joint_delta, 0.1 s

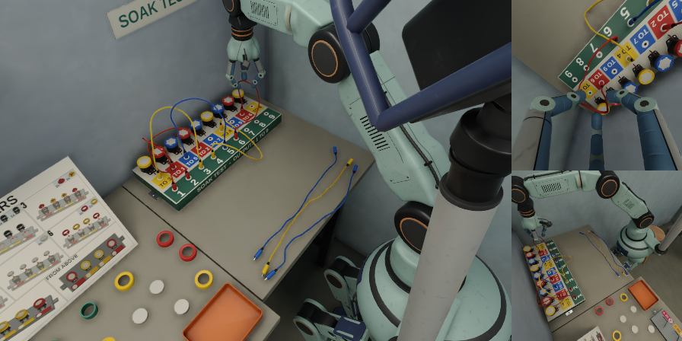R joints 15 36 52 3 81 -31, 592 -153 181, 1 -1 -100, 96 27 1, 36, tips 0 -27 146, 21 12 147, -23 14 147. Torso joints 169. Base. Camera -1 489 781, 43 -49 -76, -77 -64 -3

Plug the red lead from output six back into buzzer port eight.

R500498496500506500499i500500500m500500500 B500500500
